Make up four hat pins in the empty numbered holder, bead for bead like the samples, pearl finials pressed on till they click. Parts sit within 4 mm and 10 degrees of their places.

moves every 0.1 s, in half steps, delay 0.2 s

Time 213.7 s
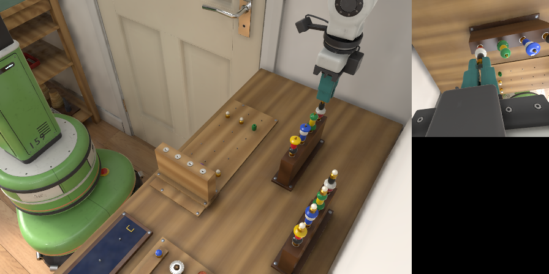C549 R562635395500600500440500420008e497565444

R497532500
R497526500
R497514500
R497502500e501494501
R497492500
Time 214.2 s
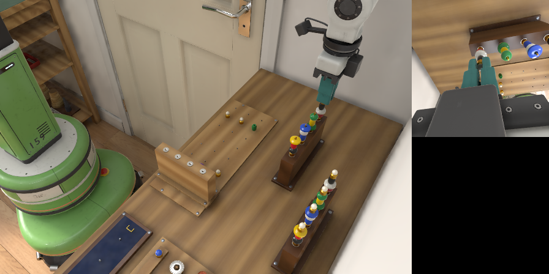C549 R562635395500600499440500420008e497566443

R497486500
hold
R499494501
hold
hold
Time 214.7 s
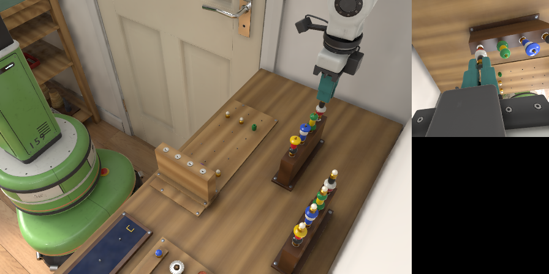C549 R562634395500600500440500420008e497564444

hold
R500506500
R500512500
R500510500
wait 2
R499500499500500500512
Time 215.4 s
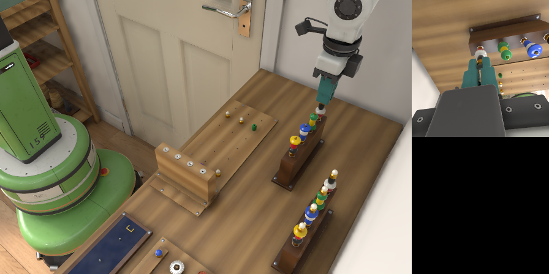C549 R562635395500600500440500420008e497565444

hold
hold
hold
hold
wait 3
R499488501
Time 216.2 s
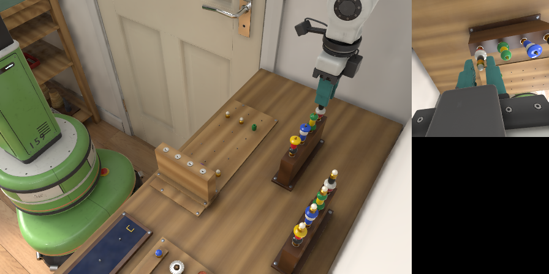C549 R562635395500600500440500420020e497565444

R497466503
R476460511
R442476525
R418500539e467506589
R408522543e460516588
R408540540e456526577
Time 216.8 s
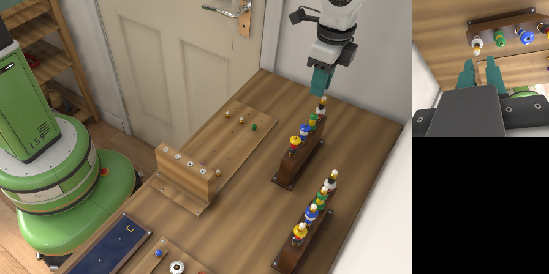C549 R557629397500600500440500420020e495563452

R411552538e453534568
R417558537e452534561
R421568536
R430574531
R442582525
